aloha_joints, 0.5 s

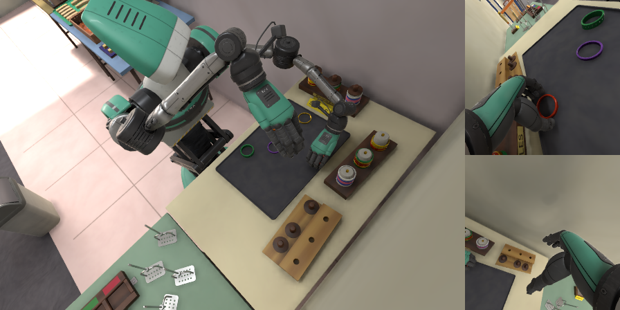R joints 133 6 -76 52 -106 102 -128, 586 -17 472, 0 0 -100, 99 -17 0, 96, tips 15 -12 123, 21 106 124, 4 106 125, -13 107 122, -28 104 102. L joints 83 44 -79 67 116 -75 -78, 574 204 25, -1 -1 -100, 5 100 -1, 62, tips 16 -8 125, 21 -85 126, 4 -84 126, -12 -85 122, -28 -86 110. Torso joints 202. Base. Camera 816 -288 985, -46 26 -85, 73 66 -20
[1.451, 0.770, -1.372, 1.166, 2.019, -1.301, -1.356, 0.65, 0.016, -0.008, 0.125, 0.021, -0.085, 0.126, 0.004, -0.084, 0.126, -0.012, -0.085, 0.122, -0.028, -0.086, 0.110, 2.324, 0.102, -1.328, 0.903, -1.844, 1.787, -2.238, 1.00, 0.015, -0.012, 0.123, 0.021, 0.106, 0.124, 0.004, 0.106, 0.125, -0.013, 0.107, 0.122, -0.028, 0.104, 0.102, 0.202, 0.000, 0.000, 0.000]

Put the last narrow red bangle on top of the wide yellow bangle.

[1.436, 0.759, -1.373, 1.146, 2.014, -1.299, -1.367, 0.42, 0.015, -0.014, 0.125, 0.021, -0.077, 0.126, 0.004, -0.077, 0.125, -0.012, -0.075, 0.122, -0.028, -0.080, 0.110, 2.324, 0.098, -1.329, 0.896, -1.845, 1.786, -2.241, 1.00, 0.015, -0.012, 0.123, 0.021, 0.106, 0.124, 0.004, 0.106, 0.125, -0.013, 0.107, 0.122, -0.028, 0.104, 0.102, 0.202, 0.000, 0.000, 0.000]
